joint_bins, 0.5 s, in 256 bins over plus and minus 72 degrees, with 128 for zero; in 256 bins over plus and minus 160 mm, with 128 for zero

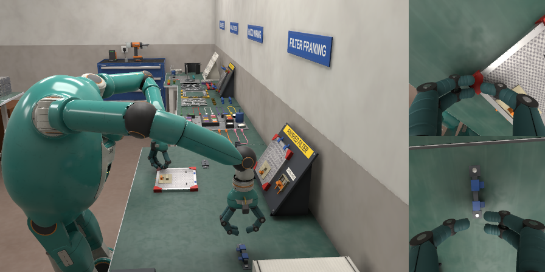R joints 98 58 -115 58 -59 62 11, 582 -388 58, 1 -1 -100, -100 0 -1, 21, tips 0 -20 130, 12 19 130, -12 19 131. L joints 75 73 -88 133 -109 69 34, 310 228 19, -1 0 -100, 71 -71 0, 8, tips 0 14 129, 12 -11 131, -12 -10 131. Torso joints 474. Base. Camera 409 -1377 676, 6 95 -30, 100 -6 0

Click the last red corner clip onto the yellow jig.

128 128 128 127 128 129 128 43 128 128 128 128 128 128 128 128 128 126 125 124 124 123 124 128 0 128 124 128 128 131 128 128 131 128 127 128 128 128
